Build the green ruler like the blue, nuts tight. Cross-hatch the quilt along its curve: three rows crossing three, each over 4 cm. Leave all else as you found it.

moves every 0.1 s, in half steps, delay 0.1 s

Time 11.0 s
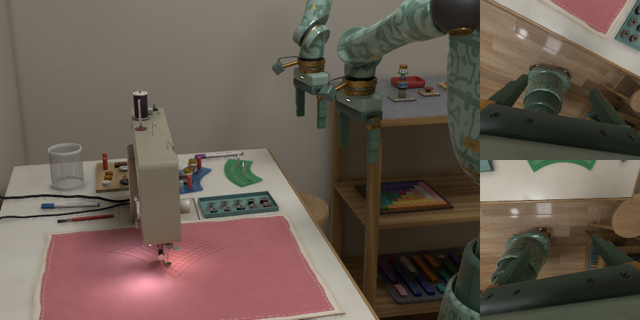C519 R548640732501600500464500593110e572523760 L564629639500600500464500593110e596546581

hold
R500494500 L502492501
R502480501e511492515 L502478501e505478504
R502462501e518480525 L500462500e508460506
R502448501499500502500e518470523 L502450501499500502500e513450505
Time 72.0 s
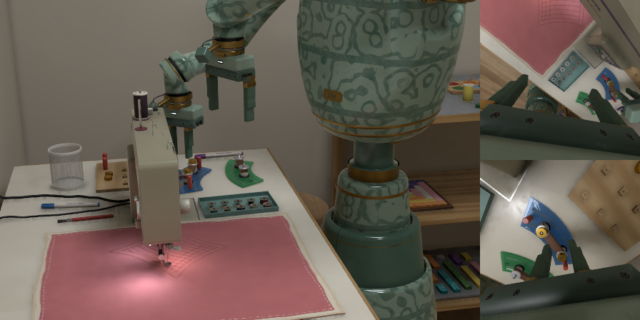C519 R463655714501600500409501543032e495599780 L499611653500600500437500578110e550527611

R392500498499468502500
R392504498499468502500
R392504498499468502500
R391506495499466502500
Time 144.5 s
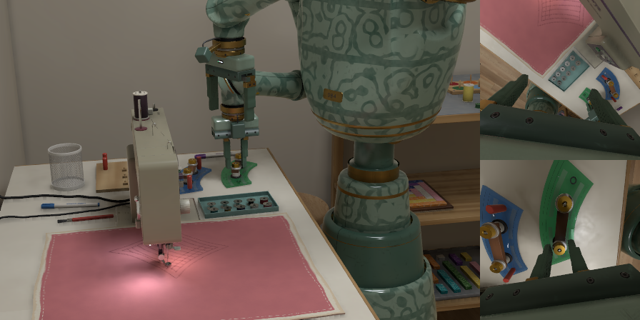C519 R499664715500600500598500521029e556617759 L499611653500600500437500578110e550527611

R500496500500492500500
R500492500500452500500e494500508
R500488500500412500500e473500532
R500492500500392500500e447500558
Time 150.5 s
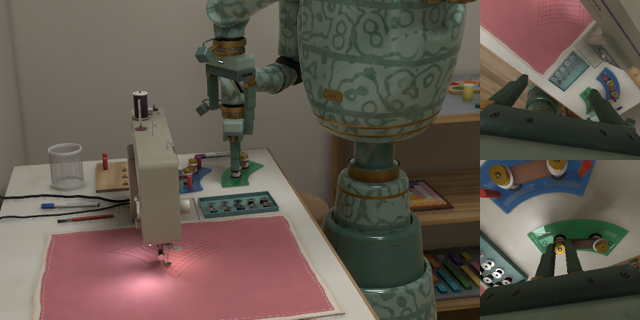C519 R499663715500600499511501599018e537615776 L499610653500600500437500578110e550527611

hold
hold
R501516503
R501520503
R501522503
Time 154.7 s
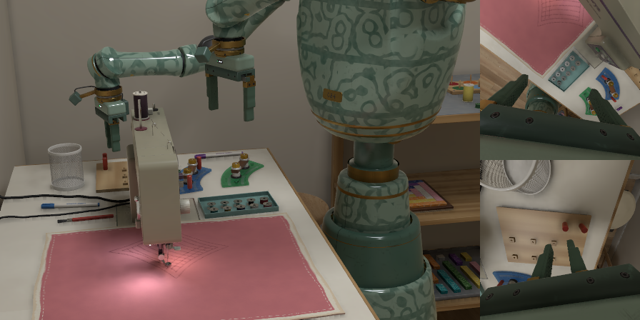C519 R419656731501600499448501586026e485598760 L499611653500600500437500578110e550527611

R488514502
R501512498
R503508499
hold
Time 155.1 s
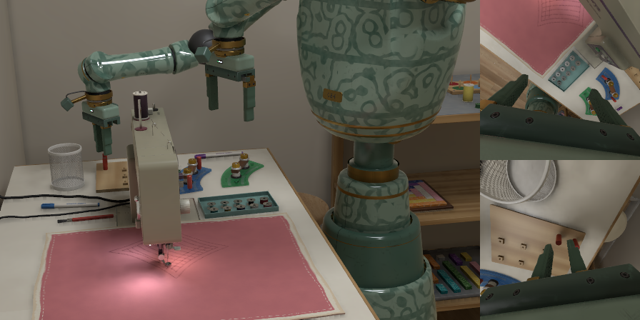C519 R414659732500600500435500576026e481595758 L499611653500600500437500578110e550527611

hold
hold
R501512498
R502526496
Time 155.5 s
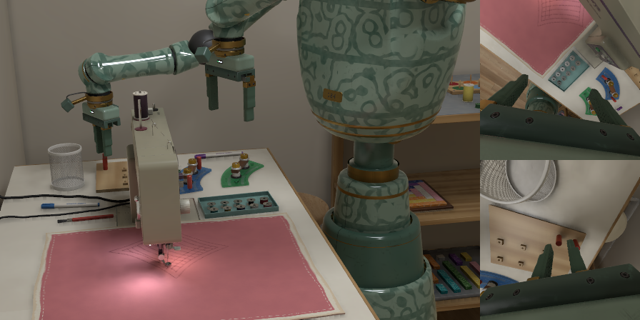C519 R414659732500600500436500576026e481595758 L499611653500600500437500578110e550527611

R500532496
R499528497
R500516500
hold
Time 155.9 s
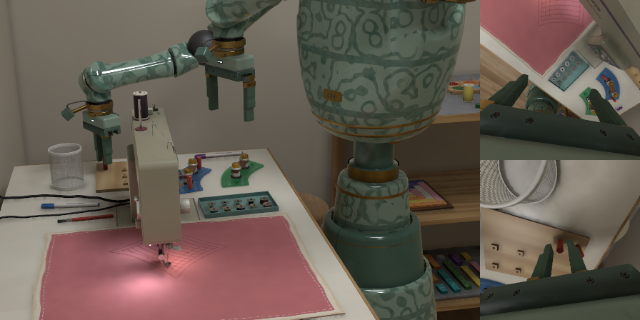C519 R414665732500600500436500576026e480595755 L499611653500600500437500578110e550527611

hold
R502498501500500500474
hold
hold
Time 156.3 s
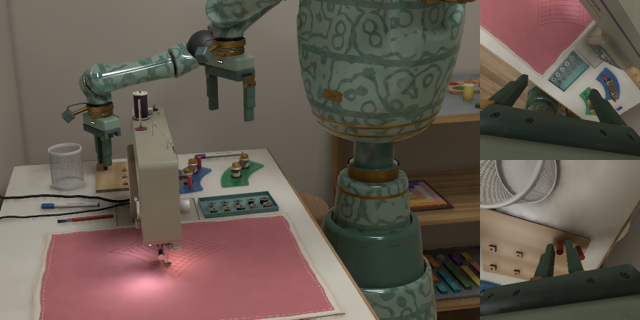C519 R414666732500600500435500576011e480595755 L499611653500600500437500578110e550527611

hold
R500496500
R500476500
R507458499
R538456503
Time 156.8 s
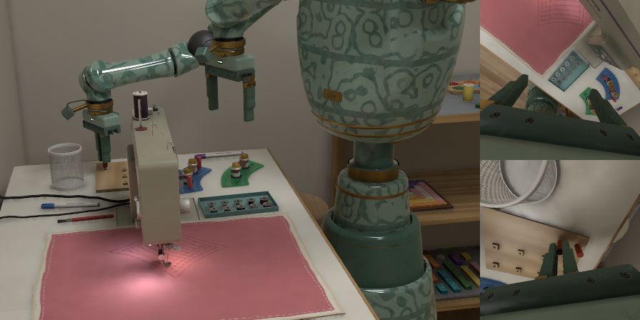C519 R414663732500600500436500576010e481595756 L499611653501600500437500578110e550527611

R571462506
R596476508
R607488509
R612496508
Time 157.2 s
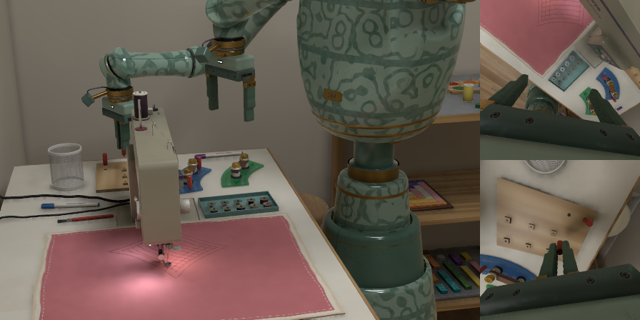C519 R429656733499600500436499576010e491602767 L499611653501600500437500578110e550527611

R612496508
R612498508e575518549
R612500508e577514544
R612502508501500498500e575508543
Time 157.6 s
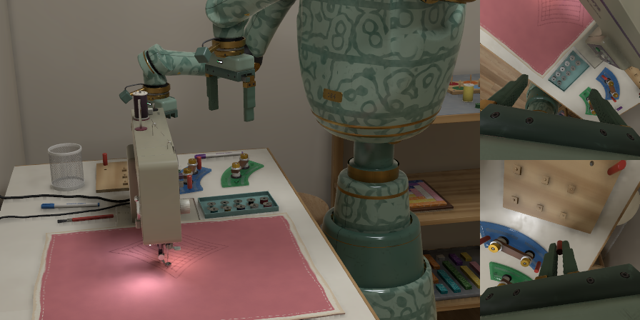C519 R453655735499600500436500577010e507607779 L499611653501600500437500578110e550527611

R612502508e576502541
R612504508e579498538
R612504507e583494535
R614506507e586490532
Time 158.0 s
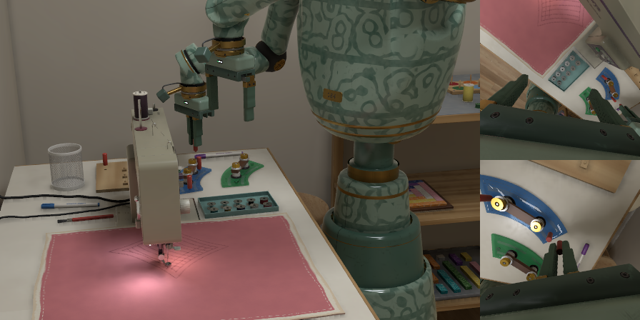C519 R476655736499600500436500577010e523608788 L499610653501600500437500578110e550527611

R612506508e588486529
R612506508e589480527
R605510508e583476525
R582522507e565478517
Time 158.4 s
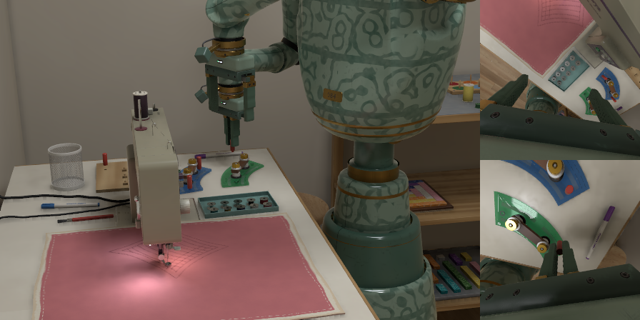C519 R500656738500600500436500577010e542605795 L499611653501600500437500578110e550527611

R555532504
R527528503
R508518501500498500500
R500510500
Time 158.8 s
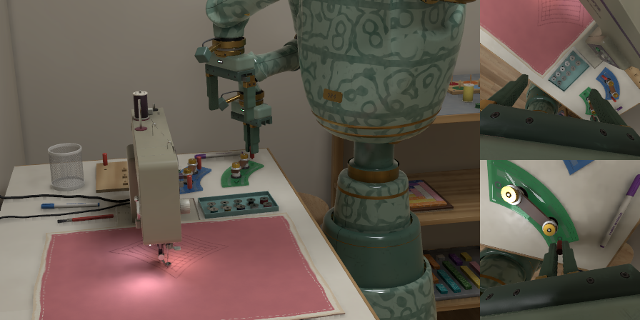C519 R510662739500600500436500577010e552601797 L499611653500600500437500578110e550527611

hold
hold
R500500500
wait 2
R500506500
R501512498
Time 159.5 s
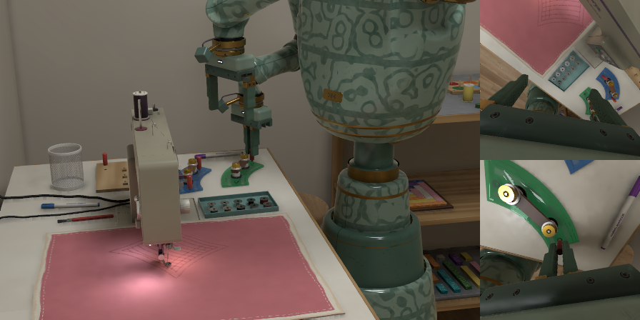C519 R510663739500600500435500576010e552601797 L499611653500600500437500578110e550527611

R500516500
R500516500
R500516500
R502522501
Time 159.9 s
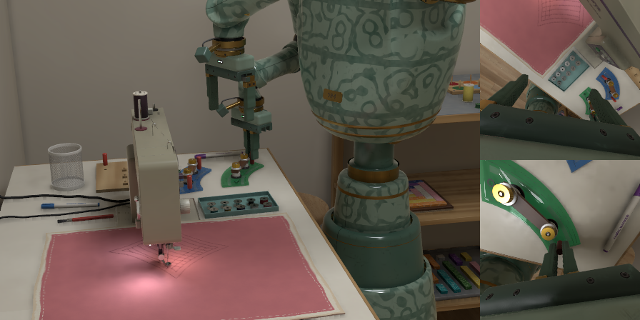C519 R510666739500600500435500576010e552601797 L499610653500600500437500578110e550527611

R502522501
hold
R500510500
R500500500
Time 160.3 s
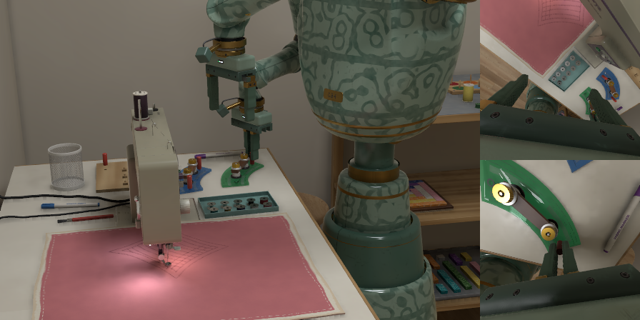C519 R510666739500600500435500576010e552601797 L499611653500600500437500578110e550527611

R500494500
R500490500
hold
hold
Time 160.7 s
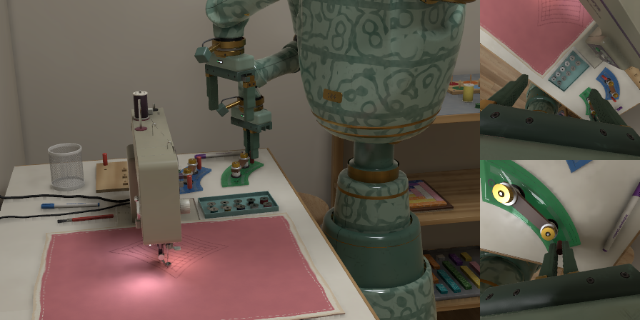C519 R510665739500600500435500576010e552601797 L499611653500600500437500578110e550527611

hold
R500502500
R502506501500500500516
hold
hold
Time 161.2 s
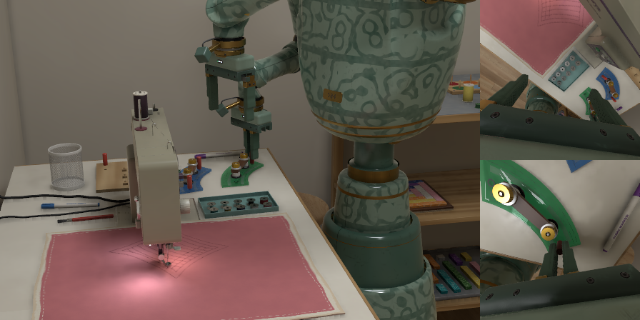C519 R510666739500600500435500576022e552601797 L499610653500600500437500578110e550527611

R500500500
R500496500
R500478500
R496458500
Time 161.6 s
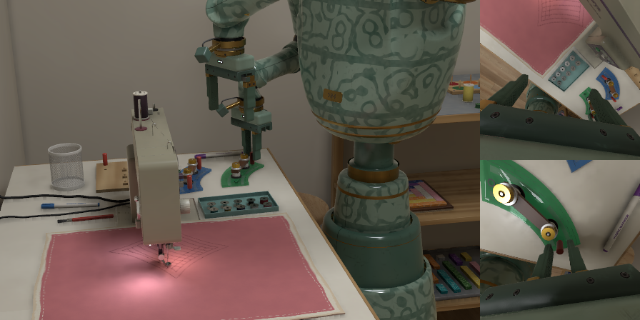C519 R510665739500600500435500576026e552601797 L499611653500600500437500578110e550527611

R470450500
R439454500
R412470502
R396486504500500500500
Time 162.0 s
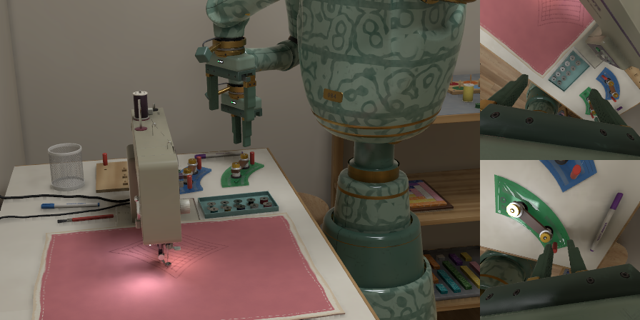C519 R501655739500600500435500576026e547603796 L499610653500600500437500578110e550527611

R390492503
R391492501
R391494501e420506474
R391496501e426504470
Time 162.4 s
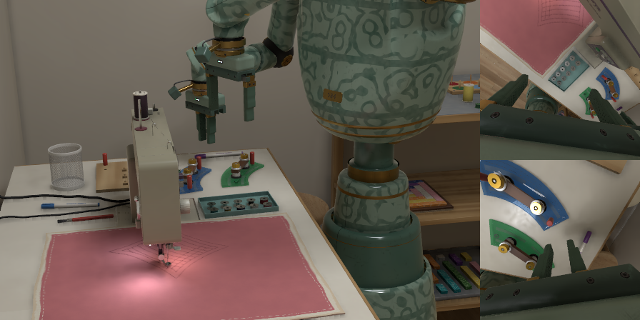C519 R478654739501600500435500576026e529606793 L499610653500600500437500578110e550527611

R390496503e426500469
R390498503499502502500e428498465
R392500504e430494461
R390502503e429490457
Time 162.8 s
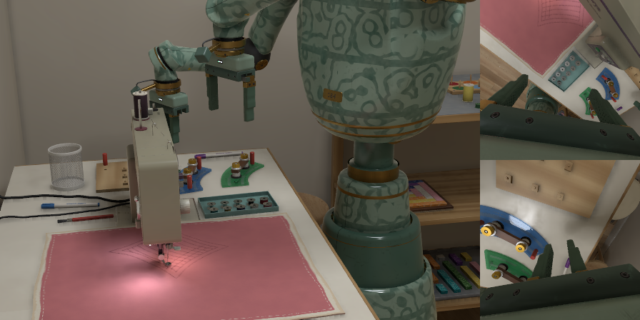C519 R454654740501600500436501577026e512606785 L499611653500600500437500578110e550527611

R391502501e427488452
R393504502e429482448
R392504504e426474444
R394506503
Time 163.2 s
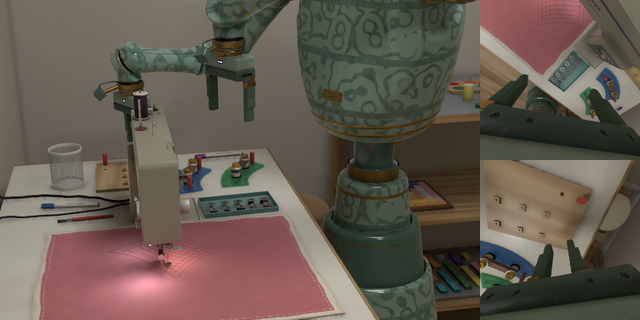C519 R430654740501600500436501577026e496603775 L499610653500600500437500578110e550527611

R410510503
R430514501
R461516501
R487514501
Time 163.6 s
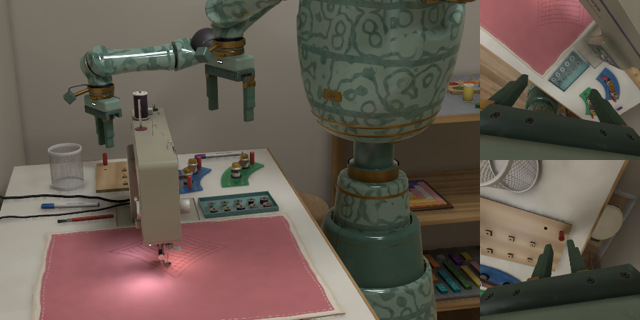C519 R413657741501600500436501577026e482595764 L499611653500600500437500578110e550527611

R500512500
R503506499500500500500
hold
hold
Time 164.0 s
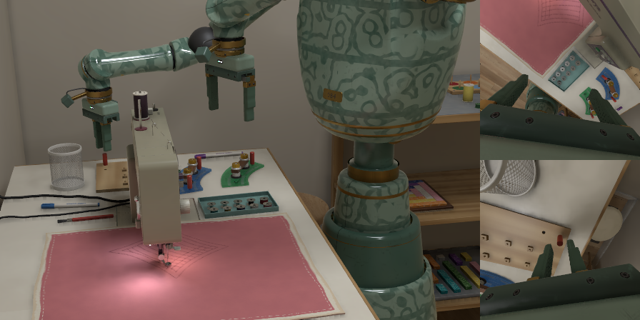C519 R412659741501600500436500577026e481594762 L499611653500600500437500578110e550527611

R502510501
R502520501
R502522501
R500522500
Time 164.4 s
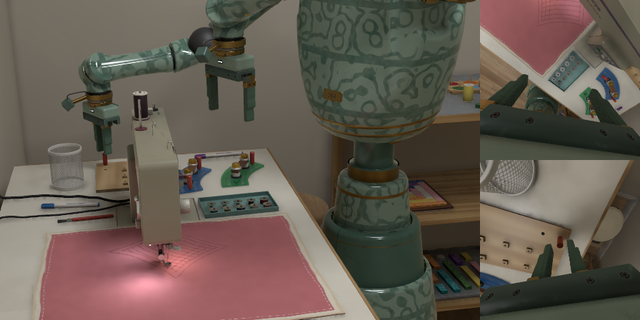C519 R412661741501600500436500577026e481594761 L499611653500600500437500578110e550527611

R500520500
R502518501
R502510501
hold
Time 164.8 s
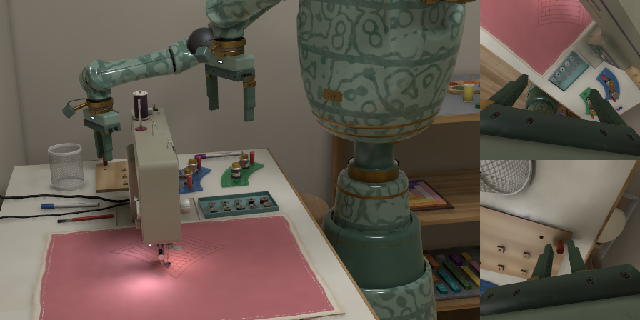C519 R412666741501600500435500576026e480594759 L499611653500600500437500578110e550527611

R500500500
R500500500499500502474
hold
R501498503500500500500
hold
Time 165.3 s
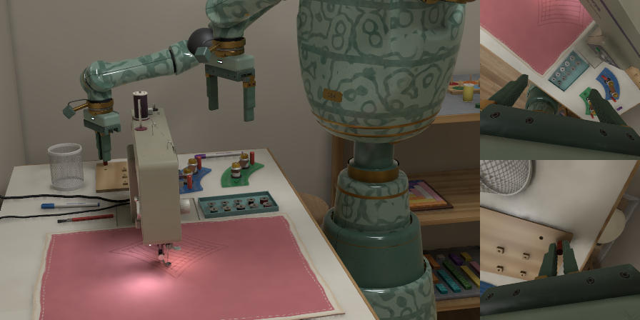C519 R412666741500600500435500576011e480595760 L499611653500600500437500578110e550527611

R500496500
R500478500
R503458499
R520444493500498500500
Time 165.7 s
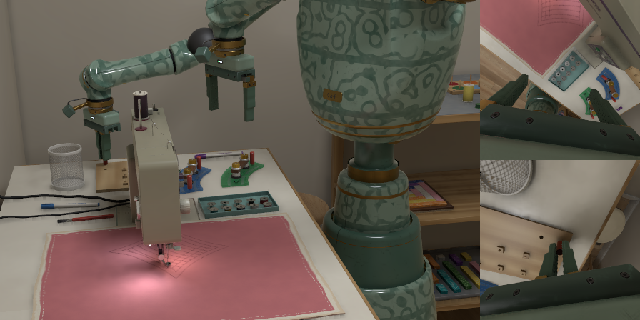C519 R412664741500600500436500576010e481594760 L499611653501600500437500578110e550527611

R539440484500494500500
R566458474501492498500
R587482463501490498500
R598494459501488498500
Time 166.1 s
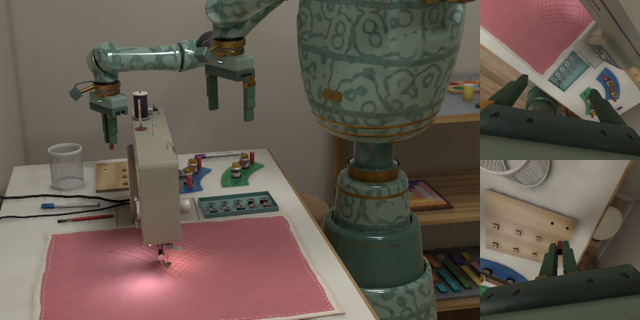C519 R420653738499600500433499574010e487599767 L499611653501600500437500578110e550527611

R600496460499488497500
R600498460499488497500
R600498460499488497500e551526513
R600498460501490498500e549524508
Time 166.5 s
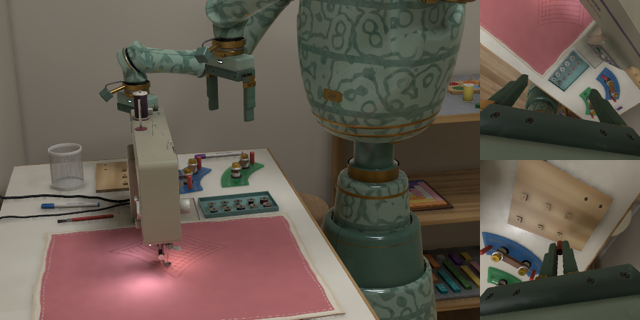C519 R440652729499600500427499568010e498605773 L499611653501600500437500578110e550527611

R600500458501490498500e547520507
R600502458501488498500e543518505
R600504458499488497500e542516503
R600506460499488497500e544516499
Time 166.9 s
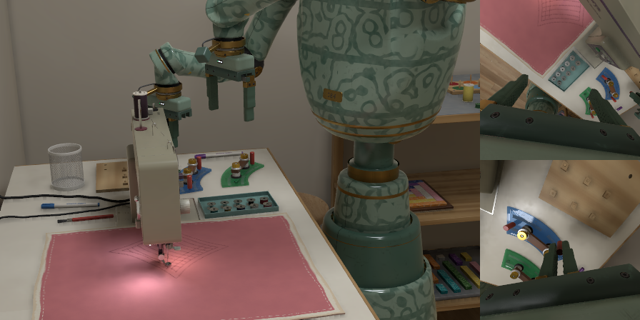C519 R461652721499600500422499562010e509610774 L499611653501600500437500578110e550527611

R600506460499488497500e544516495
R600506460500488500500e543516490
R598508459500488500500e542516488
R593510461501490498500e543514486
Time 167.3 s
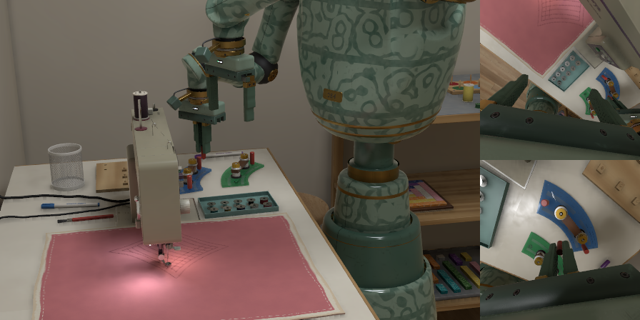C519 R482653713500600500417500555010e518613774 L499611653501600500437500578110e550527611

R582516465501490498500e540512487
R551532478
R523544492
R506538501498500499500
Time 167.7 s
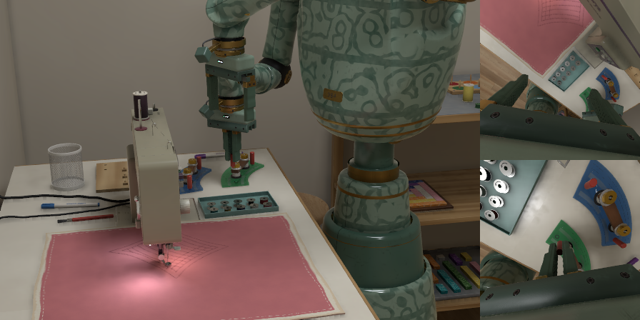C519 R498657706500600501413500550010e526615771 L499611653500600500437500578110e550527611

R502522501
R500508500
R500502500
hold
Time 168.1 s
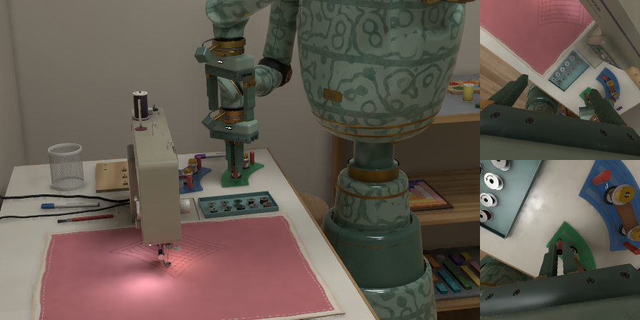C519 R499662705500600500413500550010e526615773 L499611653500600500437500578110e550527611

R500500500
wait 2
R502506501
R504514502
R502518501
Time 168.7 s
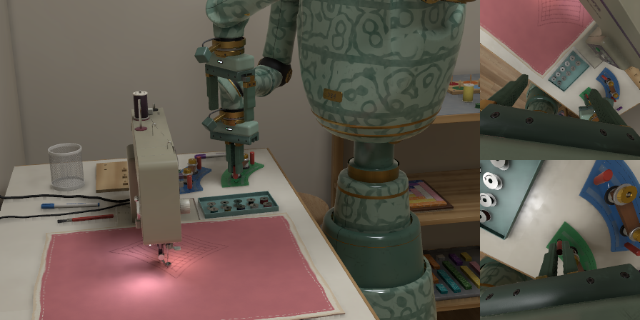C519 R499664706500600500413500550010e526615773 L499611653500600500437500578110e550527611

R502518501
R500518500
R502520501
R500522500
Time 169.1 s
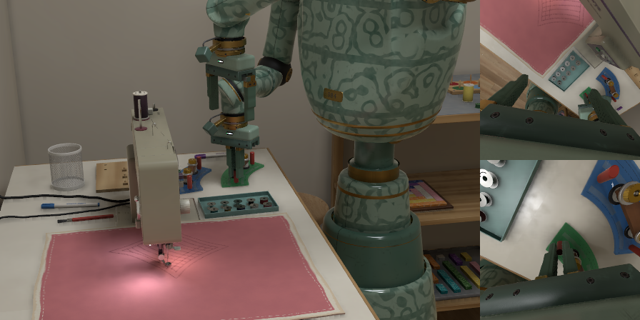C519 R500666705500600500413500550010e526615773 L499610653500600500437500578110e550527611

R500520500
R500510500
R502500501
R502494501
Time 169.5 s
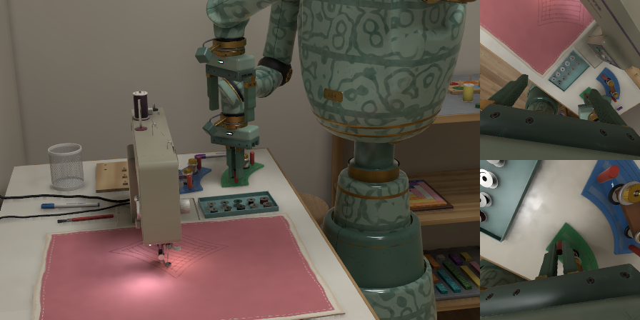C519 R500666705500600500413500550010e526615773 L499611653500600500437500578110e550527611

R500490500
hold
hold
hold
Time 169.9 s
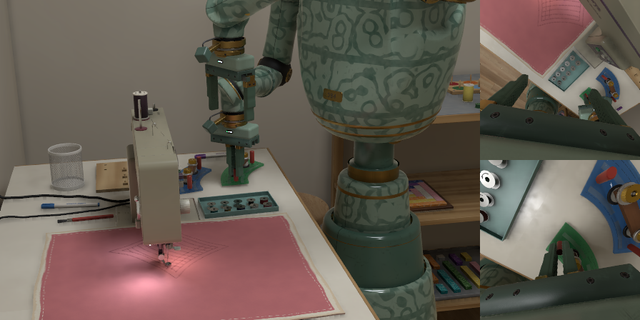C519 R500665705500600499413500550010e526615773 L499610653500600500437500578110e550527611

R502504501
R502508501502500501516
hold
hold
hold
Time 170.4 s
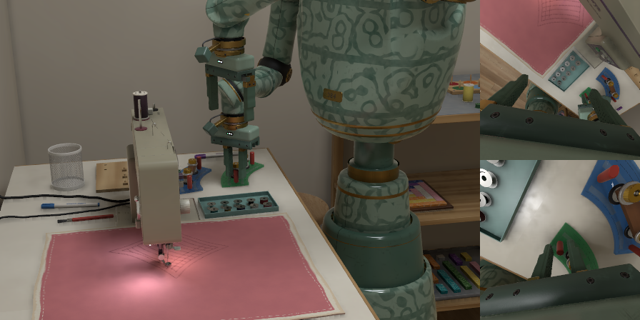C519 R500666705500600500413500550026e526615773 L499610653500600500437500578110e550527611

R500496500
R500484500
R501466503
R503452514500494500500
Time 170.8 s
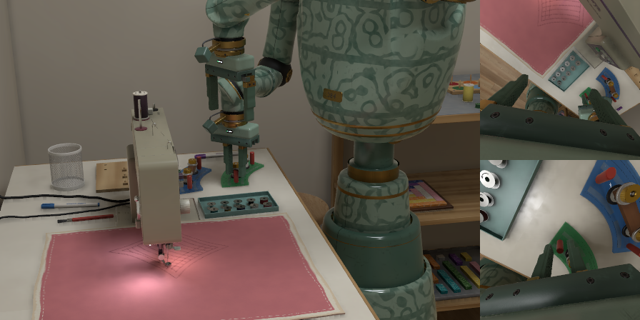C519 R500664705500600500413500550026e526615773 L499611653500600500437500578110e550527611

R506446531500488500500
R510464559500480500500
R511488576501474498514
R510508569501476498500
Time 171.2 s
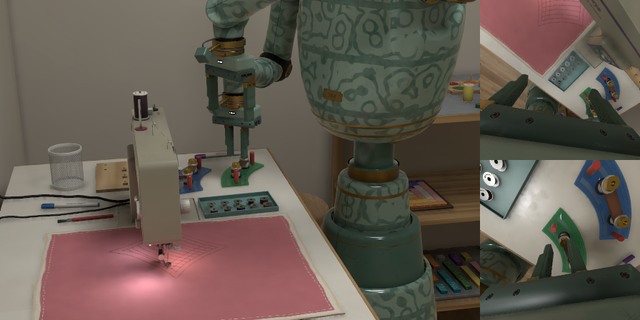C519 R501655714500600500408500540029e526613779 L499611653500600500437500578110e550527611

R507516549500484500500
R506516527500492500500
R503512508
R500508500
